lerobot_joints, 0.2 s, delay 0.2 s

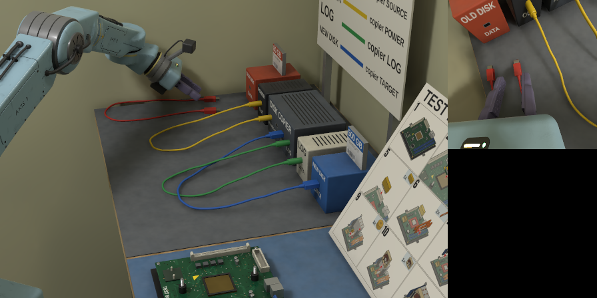R joints 0 65 7 52 -84 73 -98, 803 -108 53, 28 -71 -64, -93 -37 1, 29. Torso joints 488. Camera -570 -725 723, 82 33 -47, 36 -93 -1
{"j1.pos": 0.2, "j2.pos": 64.8, "j3.pos": 6.8, "j4.pos": 52.0, "j5.pos": -84.1, "j6.pos": 72.9, "j7.pos": -98.5, "grip.pos": 41, "t1.pos": 487.5}

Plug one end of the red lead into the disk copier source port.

{"j1.pos": 1.0, "j2.pos": 66.3, "j3.pos": 6.7, "j4.pos": 50.2, "j5.pos": -84.1, "j6.pos": 71.8, "j7.pos": -98.9, "grip.pos": 41, "t1.pos": 487.5}
